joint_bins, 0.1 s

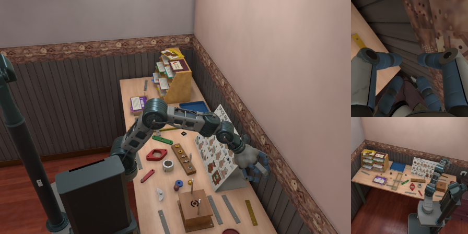R joints 98 21 26 86 9 26 52, -291 -666 253, -44 -51 -74, -88 10 46, 44, tips 0 -31 157, 31 0 157, 0 31 157, -31 0 157. Torso joints 587. Base. Camera -854 37 1184, 71 -36 -61, -45 -89 1

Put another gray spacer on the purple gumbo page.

131 126 134 123 126 138 119 68 128 128 128 128 128 128 128 128 128 128 128 128 128 128 128 128
